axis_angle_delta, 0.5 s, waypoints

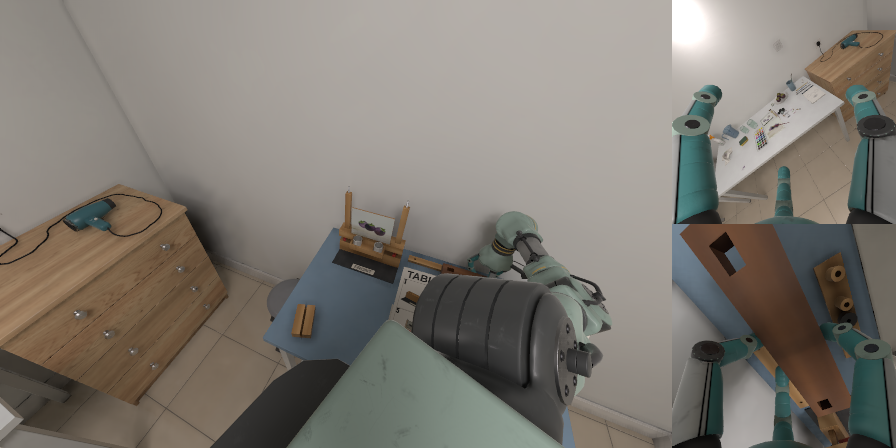R 39 -752 93, 0 0 -100, 65 76 0, 59, tips 0 -32 146, 45 26 147, -26 12 144. L 215 591 670, 95 9 -30, 8 -100 -4, 142, tips 0 82 147, 71 -41 147, -71 -41 147. Base. Head -48 43. Camera 77 -64 793, 49 -55 -68, -74 -67 0

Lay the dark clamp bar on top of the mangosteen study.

right position: 2.1 4.9 11.4; rotation: 0.99 -0.05 0.10 0.2; gripper: 4.4; thumb: 0.0 0.8 -0.3; index: -2.0 -1.3 -0.4; middle: 0.9 0.1 -0.3
left position: -0.1 0.1 0.0; rotation: -0.97 0.00 -0.25 0.1
base: 0.0 0.0 0.0
head: 0.1 0.0
